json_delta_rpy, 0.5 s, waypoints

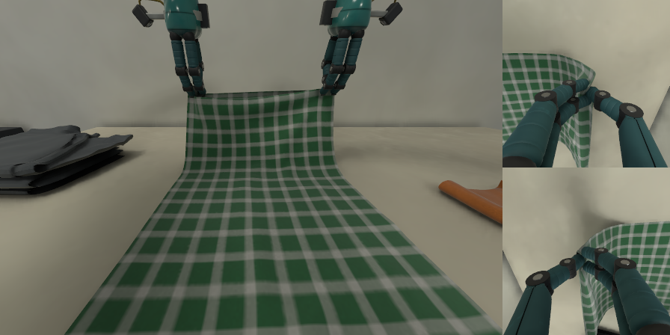R 595 -168 970, 18 1 -98, -98 0 -18, 0, tips 0 -11 145, 12 2 146, -12 2 147. L 596 118 967, 18 1 -98, 98 0 18, 0, tips 0 8 146, 12 -4 147, -12 1 145. Base. Head 0 26. Camera 197 0 974, 90 0 -44, 0 -100 0

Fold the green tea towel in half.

{"right": {"position": {"x": -5.6, "y": -0.8, "z": 2.6}, "rotation": {"roll": 0.0, "pitch": -0.4, "yaw": 0.0}, "thumb": {"thumb_x": 0.0, "thumb_y": 10.0, "thumb_z": -4.5}, "index": {"index_x": 0.0, "index_y": -7.8, "index_z": -4.0}, "middle": {"middle_x": 0.0, "middle_y": -8.4, "middle_z": -4.0}}, "left": {"position": {"x": -4.1, "y": 0.3, "z": 3.7}, "rotation": {"roll": 0.0, "pitch": -0.4, "yaw": 0.0}, "thumb": {"thumb_x": 0.0, "thumb_y": -8.8, "thumb_z": -4.4}, "index": {"index_x": 0.0, "index_y": 9.4, "index_z": -4.2}, "middle": {"middle_x": 0.0, "middle_y": 1.9, "middle_z": -1.0}}, "base": {"forward": -118.6, "left": 0.2, "turn_left": -0.1}, "head": {"pan": -0.6, "tilt": -0.2}}
